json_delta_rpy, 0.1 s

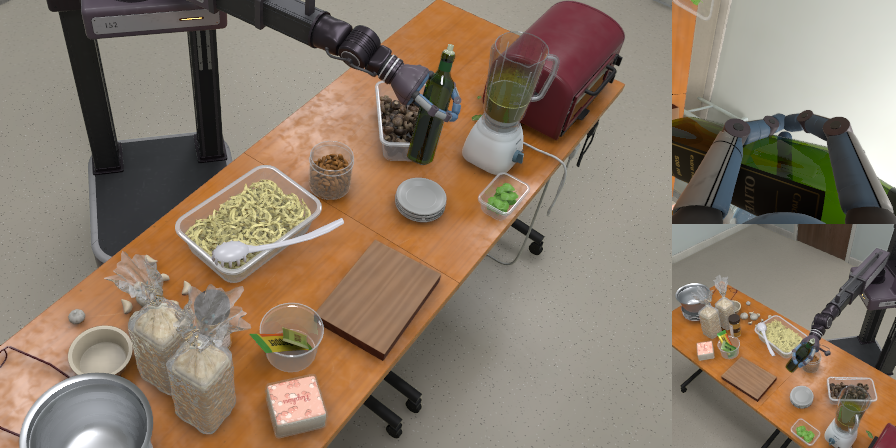R 677 632 1092, 61 72 -33, 34 14 93, 5, tips 0 -4 144, 6 4 139, -17 11 141. Camera 1854 31 2198, -63 19 -75, 22 97 6

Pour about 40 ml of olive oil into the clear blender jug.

{"arm": {"position": {"x": -2.2, "y": 22.8, "z": 2.4}, "rotation": {"roll": -2.0, "pitch": -3.0, "yaw": -0.1}, "grip": 0.06}}
